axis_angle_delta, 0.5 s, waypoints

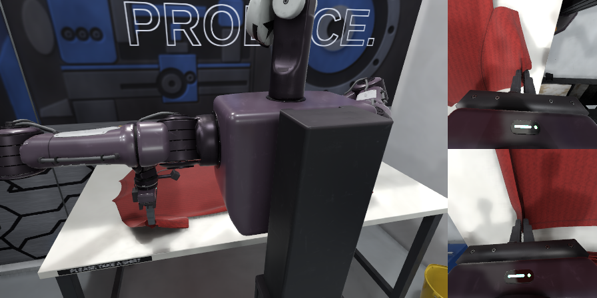R 361 -179 829, -9 0 -100, 100 0 -9, 4. L 244 327 870, -9 0 -100, -100 0 9, 5. Base. Camera -417 232 1400, 89 -19 -41, -21 -98 1

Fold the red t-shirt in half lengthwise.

right position: 1.2 0.1 1.3; rotation: -0.04 1.00 0.01 4.7; gripper: 0.0
left position: 3.5 -0.1 4.7; rotation: 0.30 0.95 -0.01 0.5; gripper: 0.7
base: 0.0 0.0 0.0
